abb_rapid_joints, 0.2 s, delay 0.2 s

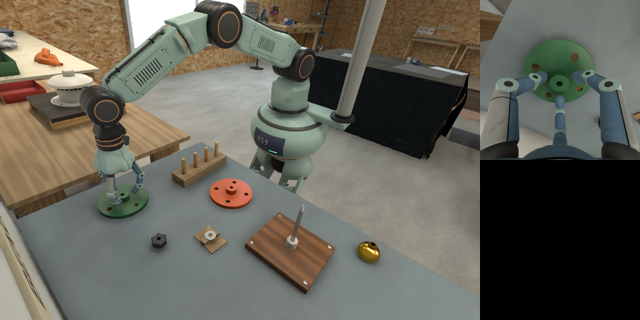R joints 9 58 58 2 56 -114, 634 -97 837, 0 0 -100, -25 97 0, 47, tips 0 -32 147, 27 16 147, -27 16 147. Torso joints 284. Base. Camera 846 460 1312, -67 -51 -55, -65 76 9
MoveAbsJ [8.5,58.4,58.4,1.6,56.1,-114.1], vmax, fine, tool0;
g_MoveTo 46.8;
Set_thumb [0.0,-31.6,146.6];
Set_index [26.9,15.6,146.6];
Set_middle [-27.1,15.9,146.9];
Set_torso [284.3];
Set_base [0.0,0.0,0.0];

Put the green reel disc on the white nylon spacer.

MoveAbsJ [8.5,59.0,58.1,1.6,55.8,-114.1], vmax, fine, tool0;
g_MoveTo 30.0;
Set_thumb [0.0,-23.5,146.1];
Set_index [19.5,11.5,146.1];
Set_middle [-19.1,10.8,146.0];
Set_base [-0.2,-0.1,0.0];
